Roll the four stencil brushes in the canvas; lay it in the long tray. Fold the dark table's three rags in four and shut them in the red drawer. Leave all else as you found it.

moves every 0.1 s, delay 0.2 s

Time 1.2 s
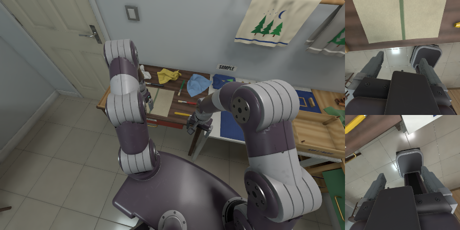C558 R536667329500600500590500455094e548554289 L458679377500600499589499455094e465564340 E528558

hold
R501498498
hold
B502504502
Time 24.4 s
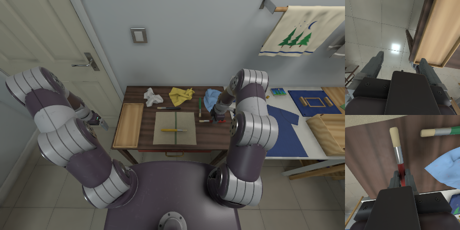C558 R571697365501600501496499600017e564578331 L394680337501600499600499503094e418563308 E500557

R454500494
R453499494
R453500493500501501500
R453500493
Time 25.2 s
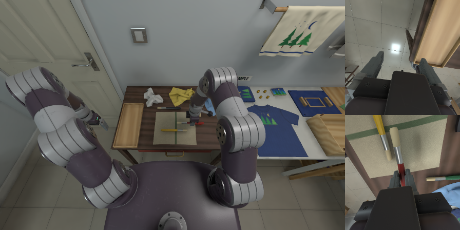C558 R532696359501600501498499600017e538575328 L395680337501600499600499503094e418563308 E500557

R464505495
R473510496
R483514497
R491514498
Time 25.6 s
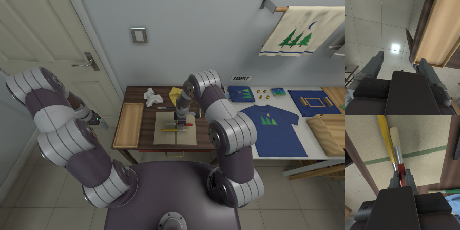C558 R514697356500600501499499600017e527577326 L395680337501600499600499503094e419563308 E500557

R495511499
R498507499500500500500
hold
hold
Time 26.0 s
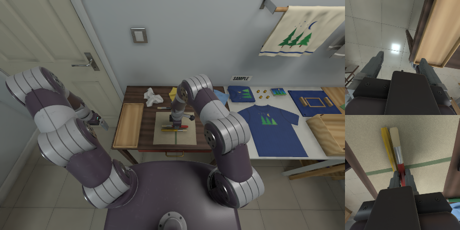C558 R509703355500600501499499600017e523582326 L395680337501600499600499502094e419563308 E500557

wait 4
R502499499
hold
hold
hold
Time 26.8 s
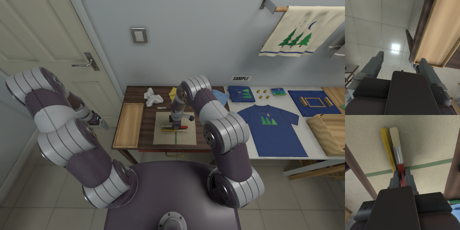C558 R509703355500600501499499600017e523583327 L395680337501600499600499503094e419563308 E500557

R500499499500500500511
hold
hold
hold
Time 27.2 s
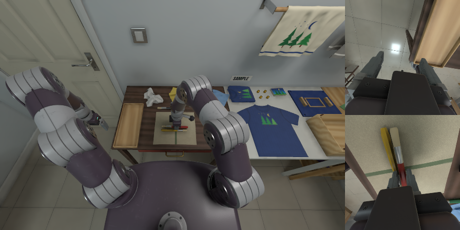C558 R509703355500600501499499600028e523583327 L395680337501600499600499503094e419563308 E500557

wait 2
R502494499 L508499502500503500500
R503487500 L516499506500506500500
R504479501500501500500 L526499510501510501500
R506476502500503500500 L532499513501514501496
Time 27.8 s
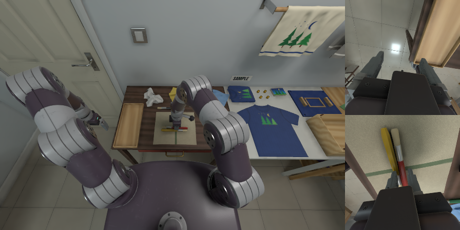C558 R509703355500600500499500600028e523582326 L396680337501600499600499501094e419563308 E500557

R510478506500507500500 L536500515501516500500
R513485509500510500500 L537501517501516500493
R515491513500514500500 L537502518500516500500
R516495515500516500503 L536502518500516500496
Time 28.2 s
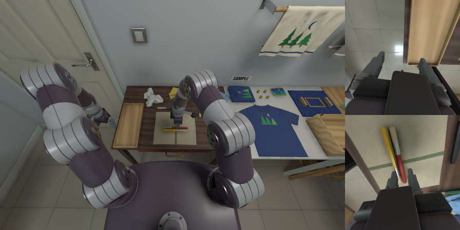C558 R511694357500600501504499600028e526576325 L407680343500600500599500483090e426562313 E500557

R517498515500518500500 L536502518500515499500
R518498515500518500500 L536502518501515499495
R518498515500518500500 L536502518501515500500
R518498516500518500500 L536502518500516500495
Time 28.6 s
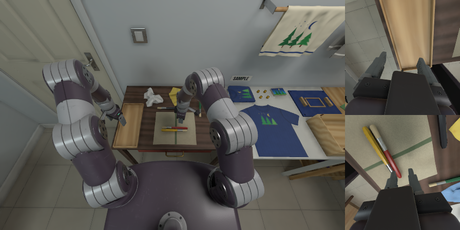C558 R517692363500600501526499597031e530575327 L422681351499600499592500461081e435564318 E500557

R518498515501518500500 L536502518500516499500
R517498515501517500503 L535502518501515499496
R517498515500517500500 L535502518501515499500
R517498515500517500500 L535502518500515500495
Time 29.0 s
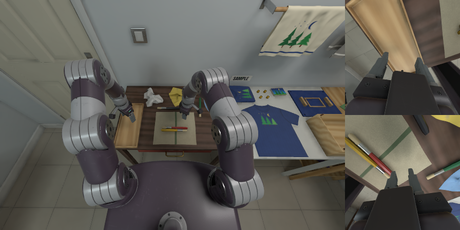C558 R524691370500600500550500587031e535577330 L436683359499600499581500441071e444566323 E500557

R517498516501518500500 L535503518500515500500
R517499515501518500500 L535503518501516500495
R517498515500518500500 L535502518501516499500
R518497516500518500500 L535502518500515499496
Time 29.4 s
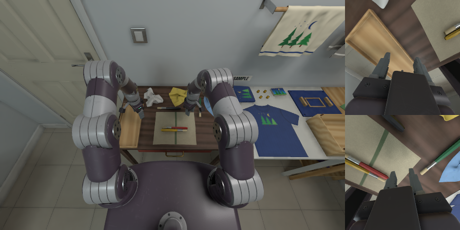C558 R531691377500600500570500571034e540580332 L450684367499600499566500425062e454570327 E500557

R517498516500517500500 L534502517500515499500
R517498515501517499503 L534503517501515500495
R517498515501518499500 L535502518501516500500
R517497515501518500500 L534502517500515500495
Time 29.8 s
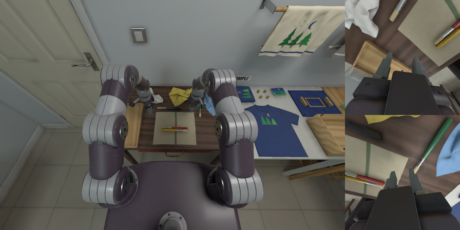C558 R538690384499600500586500551034e544583335 L464686375500600499548500412053e462575330 E500557

R517498515500517500500 L534502518500515499500
R517499516500517500500 L534503517501515499496
R516500515500517500500 L533504517501515499500
R514501514501516500500 L531506516501514500500
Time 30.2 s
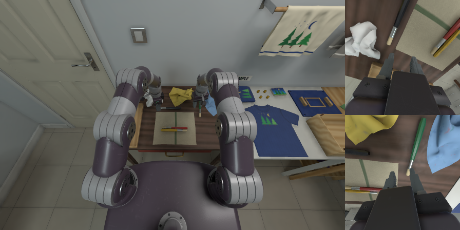C558 R545690391500600500596500527037e548587337 L478687384499600499527500404043e470582333 E500557

R512505513501513500500 L526510514500511500500
R510511511501511500500 L520515511500508500500
R507516510501508500500 L515519508501505499500
R504518508500505500500 L510521506501503499500
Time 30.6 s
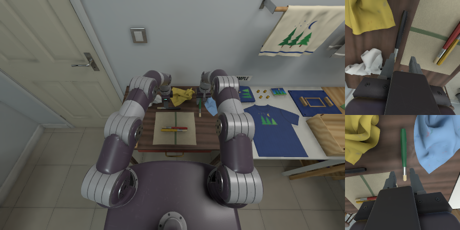C558 R550690397500600500600500506037e551594340 L490689390499600500509500400039e477593335 E500557

R502514505500503499500 L506517504501502499500
R501510503501503499500 L504513502
R500504501 L502505501
R500501499
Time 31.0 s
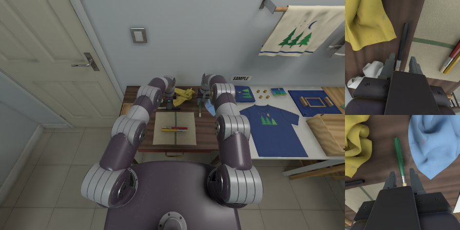C558 R553698402500600500600500495037e553605341 L496698394500600499502499400039e480606336 E500557

L499499499
hold
hold
hold
R499498498 L499498498
